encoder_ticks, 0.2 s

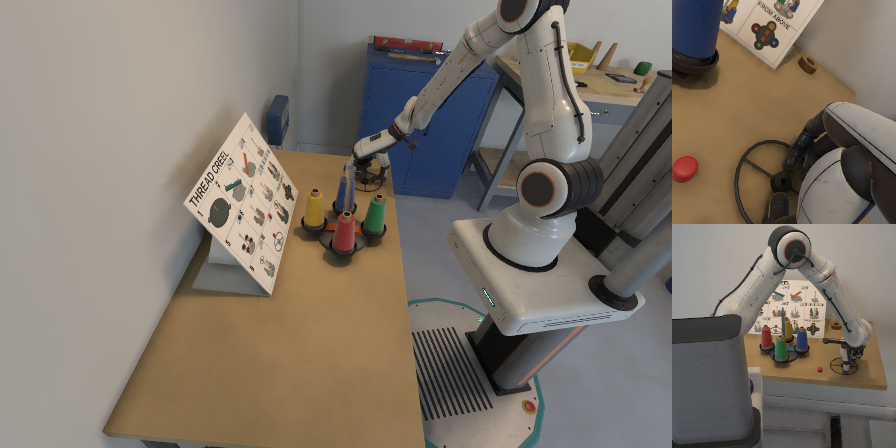R joints 77 33 114 59 40 -133, 305 -479 4, 0 1 -100, 97 -25 -1, 20, tips 24 37 155, 24 96 157, 9 62 105, -14 57 94, -31 56 84. Torso joints 508. Base. Camera 634 458 666, -18 -72 -66, -98 18 8
2919,2429,3347,2722,2503,537,20,24,37,155,24,96,157,9,62,105,-14,57,94,-31,56,84,508,0,0,2048

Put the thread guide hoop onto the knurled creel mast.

2919,2437,3348,2741,2498,518,20,24,38,155,24,96,156,9,61,106,-14,57,93,-30,56,84,508,0,0,2048
